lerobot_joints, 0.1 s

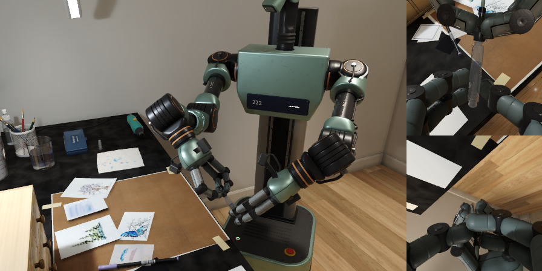R joints 67 -6 51 39 -96 -159, 716 -17 135, 20 68 -70, -98 13 -15, 0, tips 0 -10 129, 12 1 127, -12 11 131. L joints 59 -5 57 43 -90 10, 725 27 106, 28 -73 -63, -94 -8 -33, 7, tips 0 12 146, 12 -11 147, -12 -12 147. Torso joints 471. Camera 1315 173 568, -85 -33 -41, -37 93 0
{"right_j1.pos": 66.5, "right_j2.pos": -6.5, "right_j3.pos": 51.4, "right_j4.pos": 39.0, "right_j5.pos": -96.1, "right_j6.pos": -158.6, "right_grip.pos": 0, "right_thumb_x.pos": 0.0, "right_thumb_y.pos": -9.7, "right_thumb_z.pos": 129.4, "right_index_x.pos": 11.5, "right_index_y.pos": 1.3, "right_index_z.pos": 126.8, "right_middle_x.pos": -11.5, "right_middle_y.pos": 10.9, "right_middle_z.pos": 131.3, "left_j1.pos": 59.1, "left_j2.pos": -4.6, "left_j3.pos": 57.4, "left_j4.pos": 42.7, "left_j5.pos": -89.6, "left_j6.pos": 9.9, "left_grip.pos": 5, "left_thumb_x.pos": 0.0, "left_thumb_y.pos": 12.2, "left_thumb_z.pos": 146.1, "left_index_x.pos": 11.5, "left_index_y.pos": -11.4, "left_index_z.pos": 146.9, "left_middle_x.pos": -11.5, "left_middle_y.pos": -12.2, "left_middle_z.pos": 147.3, "t1.pos": 471.1}

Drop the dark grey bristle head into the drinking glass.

{"right_j1.pos": 66.6, "right_j2.pos": -6.4, "right_j3.pos": 51.8, "right_j4.pos": 39.1, "right_j5.pos": -96.3, "right_j6.pos": -162.8, "right_grip.pos": 0, "right_thumb_x.pos": 0.0, "right_thumb_y.pos": -1.9, "right_thumb_z.pos": 124.3, "right_index_x.pos": 11.5, "right_index_y.pos": 0.5, "right_index_z.pos": 126.2, "right_middle_x.pos": -11.5, "right_middle_y.pos": -0.3, "right_middle_z.pos": 125.1, "left_j1.pos": 59.1, "left_j2.pos": -4.6, "left_j3.pos": 57.4, "left_j4.pos": 42.6, "left_j5.pos": -89.6, "left_j6.pos": 9.9, "left_grip.pos": 0, "left_thumb_x.pos": 0.0, "left_thumb_y.pos": 5.9, "left_thumb_z.pos": 143.8, "left_index_x.pos": 11.5, "left_index_y.pos": -5.9, "left_index_z.pos": 145.2, "left_middle_x.pos": -11.5, "left_middle_y.pos": -7.2, "left_middle_z.pos": 145.3, "t1.pos": 471.1}
